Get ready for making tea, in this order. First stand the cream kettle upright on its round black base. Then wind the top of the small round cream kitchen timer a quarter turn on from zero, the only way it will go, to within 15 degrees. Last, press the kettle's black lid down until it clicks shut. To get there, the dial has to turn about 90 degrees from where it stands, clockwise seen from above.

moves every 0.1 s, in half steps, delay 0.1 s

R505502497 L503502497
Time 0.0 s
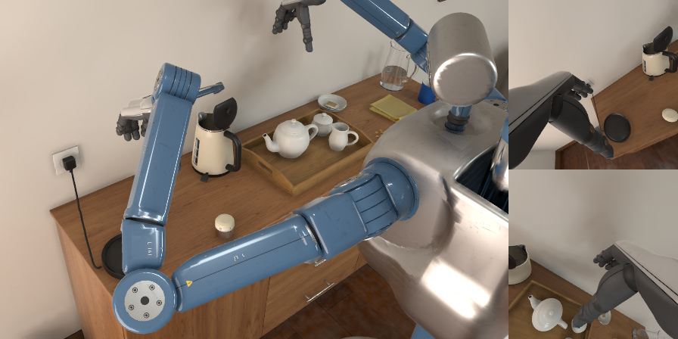C539 R549692668501600501436500577136t521484675i530648677m506649678r482650673l460647646e671688645 L457701512500600498565499424136t521516675i530351677m506351678r482350673l460353646e476697395

Lt500502500i500497499m500499500
L504498501t500512495i500483492m500492495r500496498l500499499
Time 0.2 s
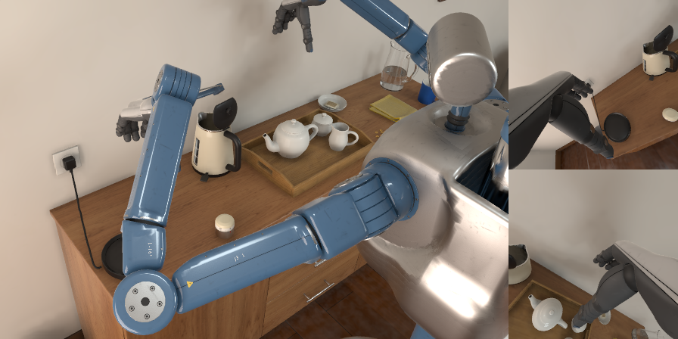C539 R548692668501600501436500577136t521484675i530648677m506649678r482650673l460647646e671688645 L457701512500600498565499424136t521516675i530351677m506351678r482350673l460353646e476697394

L509498502t498523488i500473482m500482488r500488492l499492495
R507500503 Lt502530480i500470475m500474481r500478484l498484489
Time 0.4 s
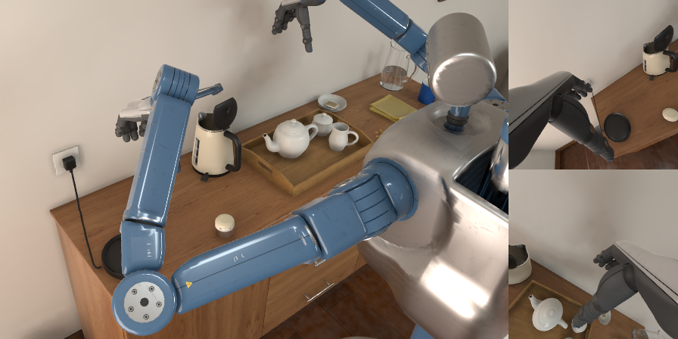C539 R549692668501600501436500577136t521484675i530648677m506649678r482650673l460647646e671688645 L457702512500600498565499424136t521528670i530336670m506342672r482345670l461353646e476697395

Lt505525480m500476480r500467475l497474478
Lt503514486i500491489m500486486r500480482l497476476
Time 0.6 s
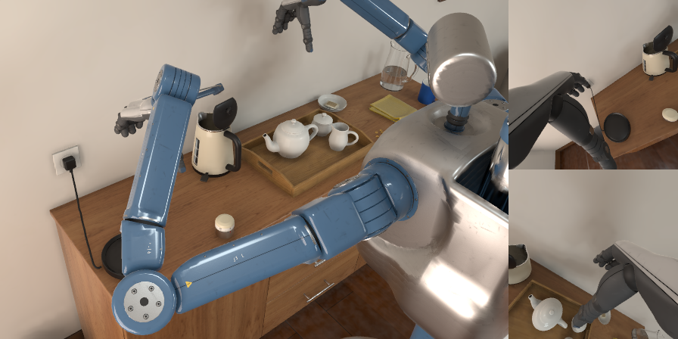C539 R549692669501600501436500577136t521484675i530648677m506649678r482650673l460647646e671688645 L457701512500600498565499424136t524547656i530320653m506324659r482326656l459338635e476697395

L504498501t496506493i500496494m500492491r500492491
Lt496502497m500495494r500497495
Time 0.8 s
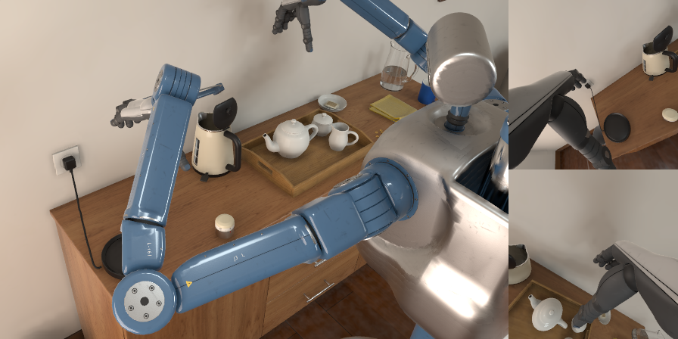C539 R549692669501600501436500577136t521484675i530648677m506649678r482650673l460647646e671688645 L457701512500600498565499424136t523552650i530317650m506319652r482318647l458326623e476697395

Lt498500499i500501500m500499499r500499499l499498498
L505500505502500500500t500496503i500506507m500505506r500504505l502506507
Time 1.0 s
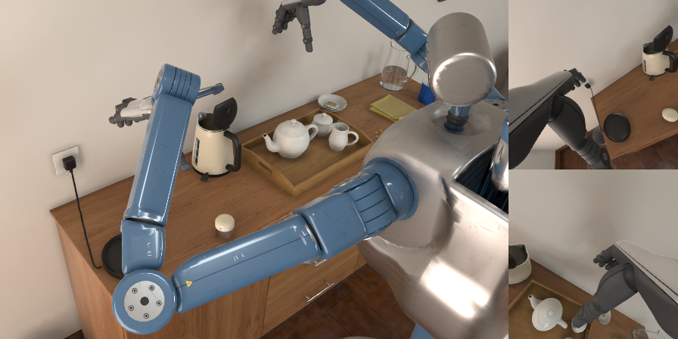C539 R549692669501600501436500577136t521484675i530648677m506649678r482650673l460647646e671688645 L457701512500600498565499424136t521553649i530316648m506316649r482316645l457325621e476697395

L505506513505498497500t500491505i500509510m500509510r500509509l503510511
L504518530510498492500t500490510i500511511m500511511r500511511l503511512
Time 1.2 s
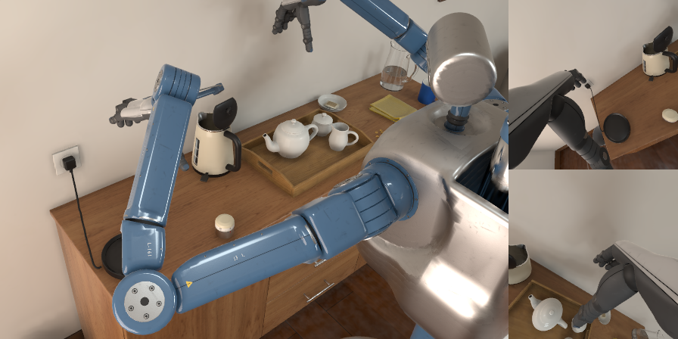C539 R549692668501600501436500577136t521484675i530648677m506649678r482650673l460647646e671688645 L457702513501600500565500424136t521549652i530321654m506321656r482321651l459330628e476698395

L504530548515496486500t500489511i500511510m500511510r500511510l501510509
R504502501 L504542567523494483500t500489509i500511509m500511509r500511509
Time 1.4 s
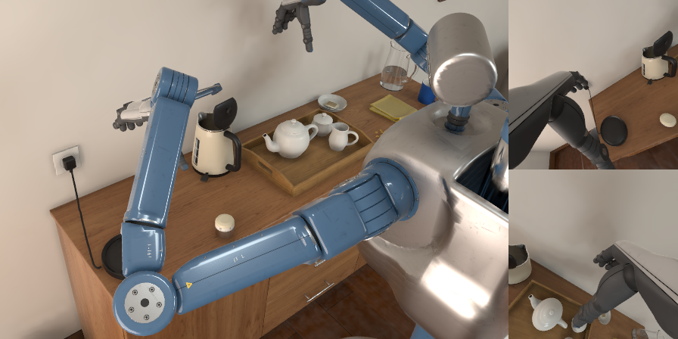C539 R549691668501600501436500577136t521484675i530648677m506649678r482650673l460647646e671688645 L458705518505600505566500425136t521542659i530329661m506328662r482328657l461338635e476702397

L506552583528492480500t500489507i500511509m500511509r500511509l500505504
L506562593531492475500t500492504i500506504m500507505r500505504l499502502
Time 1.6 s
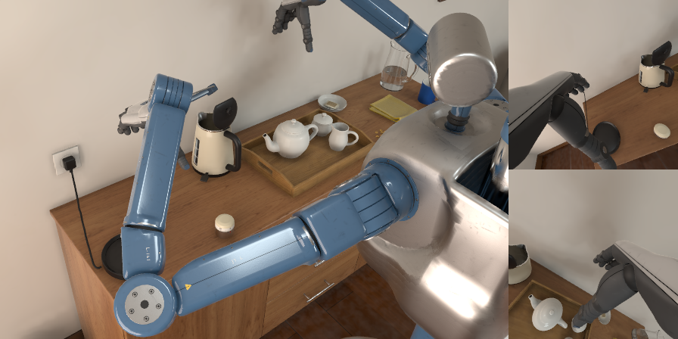C539 R549692668501600501436500577136t521484675i530648677m506649678r482650673l460647646e671688645 L458710527513598514568502427136t521535664i530335667m506335668r482335663l461344639e476708400

L507568601535492472500t500495503i500506504m500505504r500505504
L506572603537490474500t500497502i500504503m500504503r500504502
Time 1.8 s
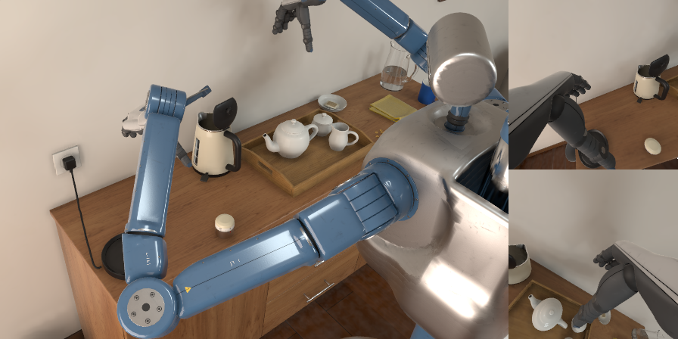C539 R549692669501600501436500577136t521484675i530648677m506649678r482650673l460647646e671688645 L459717538522594526570503429136t521530667i530339669m506339671r482337665l460344640e477717404

L506574603539490473500t500496503m500503502
L506572601539488473500i500504502m500503501
